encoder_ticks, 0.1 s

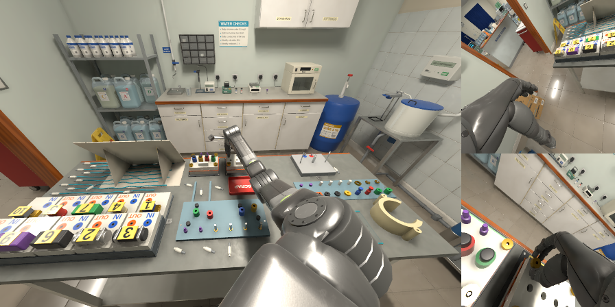R joints 39 35 6 57 10 -69 21, 548 -602 76, -1 0 -100, 72 -69 -1, 22, tips 14 28 124, 24 64 125, 6 66 125, -10 40 58, -22 40 53. L joints 66 105 -20 100 105 -98 4, 260 523 486, 0 0 -100, -100 0 0, 96, tips 15 12 123, 21 -106 124, 4 -106 125, -13 -107 122, -28 -104 102. Torso joints 385. Base. Head -48 38. Camera 48 -64 641, 53 -59 -61, -75 -67 0
2494,2451,2116,2696,2158,1267,2288,22,14,28,124,24,64,125,6,66,125,-10,40,58,-22,40,53,2802,3247,1820,3184,3244,937,2099,96,15,12,123,21,-106,124,4,-106,125,-13,-107,122,-28,-104,102,385,0,0,2048,1500,2475

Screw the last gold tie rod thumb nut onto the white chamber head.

2502,2509,2113,2633,2433,1318,1898,19,15,32,124,24,64,125,7,66,125,-10,40,66,-21,39,60,2800,3245,1825,3183,3243,934,2099,96,15,12,123,21,-106,124,4,-106,125,-13,-107,122,-28,-104,102,384,0,0,2048,1500,2475
